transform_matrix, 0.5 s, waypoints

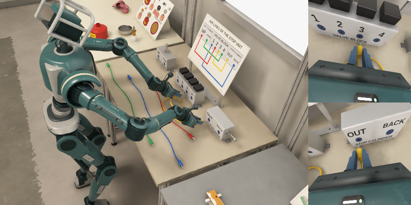R 625 -354 51, 79 2 -62, 1 -100 -1, 16. L 621 -104 49, 78 1 -62, 1 -100 0, 16. Base. Camera -78 -1340 1258, 30 68 -67, 92 -39 1
right matrix: 0.618 0.014 0.786 0.625 -0.003 -1.000 0.020 -0.354 0.786 -0.014 -0.618 0.051; gripper: 0.016
left matrix: 0.622 0.012 0.783 0.621 0.008 -1.000 0.008 -0.104 0.783 0.001 -0.622 0.049; gripper: 0.016
base: 0.000 0.000 0.000

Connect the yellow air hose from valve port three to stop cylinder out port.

right matrix: 0.619 0.013 0.786 0.644 -0.003 -1.000 0.020 -0.358 0.786 -0.015 -0.618 0.050; gripper: 0.000
left matrix: 0.621 0.013 0.783 0.639 0.008 -1.000 0.010 -0.096 0.783 0.001 -0.622 0.050; gripper: 0.000
